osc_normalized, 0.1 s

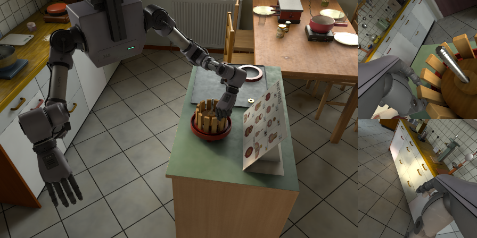R 592 -425 1182, 0 0 -100, 100 0 0, 96, tips 15 -12 123, 26 105 124, 5 106 125, -16 106 122, -40 102 103. L 440 344 947, 14 2 -99, -23 97 -1, 12, tips 15 -27 125, 22 -63 126, 5 -44 66, -12 -42 59, -27 -39 54. Base. Camera 1226 -415 1929, -62 39 -67, 56 83 -3

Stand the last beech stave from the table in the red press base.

[-0.008, 0.078, -0.019, 0.000, 0.000, 0.083, -1.00, 0.000, 0.019, 0.006, 0.000, -0.019, 0.006, 0.000, -0.019, 0.000, 0.000, -0.019, 0.000, 0.006, -0.012, 0.006, 0.000, 0.000, -0.008, 0.000, 0.000, 0.000, 1.00, -0.013, 0.022, 0.003, 0.006, -0.023, 0.005, 0.000, 0.000, 0.000, 0.000, 0.000, 0.000, 0.000, 0.000, 0.000, 0.000, 0.000, 0.000]
